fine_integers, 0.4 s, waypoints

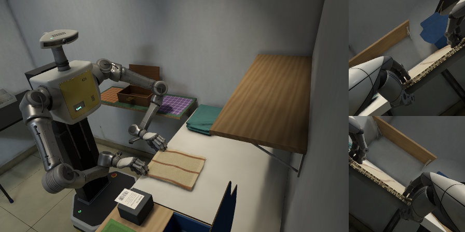R 507 -60 2, 70 10 -71, 70 10 71, 32, tips 15 27 134, 25 75 135, 6 75 135, -11 75 131. L 504 139 1, 70 -10 -71, -70 9 -70, 37, tips 14 -24 134, 25 -78 135, 6 -77 135, -11 -75 131. Base. Camera 1159 -753 904, -44 74 -52, 88 46 -10
50721,-6013,243,16474,19050,7893,3202,1460,2655,13428,2547,7455,13548,621,7501,13544,-1146,7460,13127,50426,13949,112,-16567,18961,-7836,3726,1425,-2414,13383,2489,-7771,13518,624,-7749,13510,-1113,-7469,13119,0,0,0

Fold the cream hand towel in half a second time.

50248,-5985,628,16472,19066,7877,1881,1599,3293,13429,2488,6561,13588,623,6886,13542,-1144,6641,13129,50089,13892,508,-16570,18963,-7838,2688,1553,-2885,13386,2493,-7158,13525,626,-7058,13547,-1111,-6649,13120,-33,0,0
